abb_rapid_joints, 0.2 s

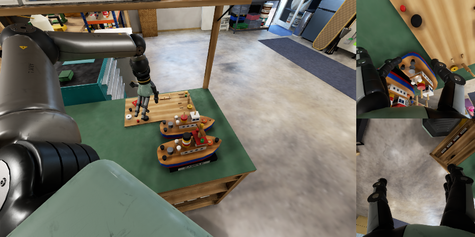R joints 1 130 10 126 -70 38 46, 379 -395 1180, 0 1 -100, 0 100 1, 126, tips 0 -75 145, 23 74 147, 0 74 147, -23 74 147. L joints 122 65 -133 93 -72 17 -60, 505 460 998, 1 -10 -99, 100 9 0, 64, tips 0 43 145, 23 -100 132, 0 -38 147, -23 -103 129. Torso joints 786. Base. Head 33 48. Camera 120 43 1511, 56 36 -75, 54 -84 0
T_ROB_R: MoveAbsJ [0.8,130.5,9.6,125.9,-69.9,37.6,46.1], vmax, fine, tool0;
T_ROB_R: g_MoveTo 126.1;
T_ROB_R: Set_thumb [0.0,-75.3,145.1];
T_ROB_R: Set_index [23.0,73.7,146.7];
T_ROB_R: Set_middle [0.0,73.7,146.7];
T_ROB_R: Set_ring [-23.0,73.7,146.7];
T_ROB_L: MoveAbsJ [121.6,65.1,-133.2,93.0,-72.2,16.9,-59.7], vmax, fine, tool0;
T_ROB_L: g_MoveTo 63.5;
T_ROB_L: Set_thumb [0.0,43.3,145.1];
T_ROB_L: Set_index [23.0,-99.8,131.7];
T_ROB_L: Set_middle [0.0,-37.9,146.7];
T_ROB_L: Set_ring [-23.0,-102.8,128.7];
Set_torso [785.9];
Set_base [0.0,0.0,0.0];
Set_head [32.8,48.2];

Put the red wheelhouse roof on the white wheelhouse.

T_ROB_R: MoveAbsJ [0.7,130.5,9.6,126.0,-69.8,37.5,46.2], vmax, fine, tool0;
T_ROB_R: Set_index [23.0,73.6,146.8];
T_ROB_R: Set_middle [0.0,73.6,146.8];
T_ROB_R: Set_ring [-23.0,73.6,146.8];
T_ROB_L: MoveAbsJ [117.7,66.7,-130.1,87.8,-71.8,16.5,-56.6], vmax, fine, tool0;
T_ROB_L: g_MoveTo 64.3;
T_ROB_L: Set_thumb [0.0,42.3,145.1];
T_ROB_L: Set_index [23.0,-102.9,128.8];
T_ROB_L: Set_middle [0.0,-40.3,146.7];
T_ROB_L: Set_ring [-23.0,-102.1,129.4];
Set_torso [786.7];
Set_base [0.0,0.3,0.0];
